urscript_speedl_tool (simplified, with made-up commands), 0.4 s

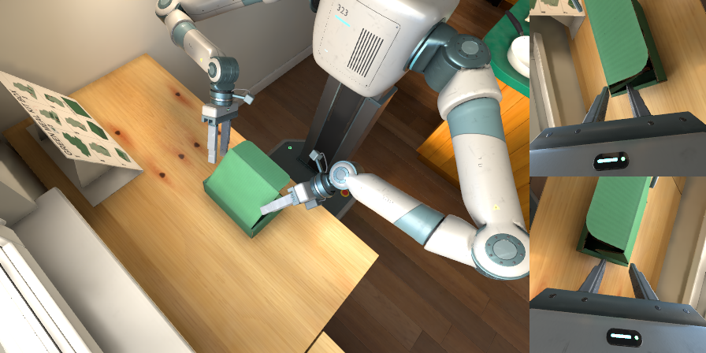R -71 852 512, -5 80 -59, -47 -54 -70, 55. L 93 861 345, -67 74 -7, 64 63 44, 42. Base. Camera 983, 8 88 46, 100 -9 0

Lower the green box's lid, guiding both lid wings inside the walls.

right: speedl(in_tool([0.021, 0.015, -0.101, 0.64, -0.23, 0.25]), a=5)
right: rq_move(108)
left: speedl(in_tool([0.000, 0.000, 0.000, 0.00, 0.00, 0.00]), a=5)
left: rq_move(172)
set_base([0.000, 0.000, 0.000])
